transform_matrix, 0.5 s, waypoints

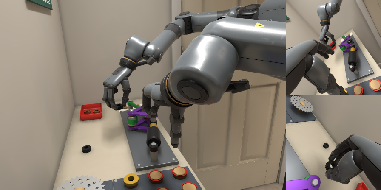R 619 -145 126, 0 0 -100, 88 48 0, 21, tips 16 27 124, 25 64 125, 6 63 124, -14 43 56. L 517 149 183, 8 -32 -94, -25 91 -33, 96, tips 17 13 122, 29 -106 123, 6 -108 124, -13 -40 67. Base. Camera 602 582 395, -10 -95 -31, -99 12 -5
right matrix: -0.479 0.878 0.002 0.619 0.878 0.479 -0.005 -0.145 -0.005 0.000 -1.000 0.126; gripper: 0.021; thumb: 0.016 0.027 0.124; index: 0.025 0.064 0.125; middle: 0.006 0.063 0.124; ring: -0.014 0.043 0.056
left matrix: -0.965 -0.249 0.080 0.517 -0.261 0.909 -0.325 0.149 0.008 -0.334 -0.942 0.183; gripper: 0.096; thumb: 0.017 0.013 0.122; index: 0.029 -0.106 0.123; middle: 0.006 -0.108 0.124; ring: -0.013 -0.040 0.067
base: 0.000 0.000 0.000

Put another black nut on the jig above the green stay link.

right matrix: -0.935 0.355 0.003 0.534 0.355 0.935 -0.004 -0.196 -0.004 -0.003 -1.000 0.122; gripper: 0.006; thumb: 0.018 0.042 0.120; index: 0.024 0.056 0.123; middle: 0.006 0.055 0.121; ring: -0.013 0.043 0.056
left matrix: -0.965 -0.249 0.081 0.517 -0.261 0.909 -0.324 0.149 0.007 -0.334 -0.943 0.183; index: 0.029 -0.106 0.124; middle: 0.006 -0.107 0.124; ring: -0.013 -0.040 0.066
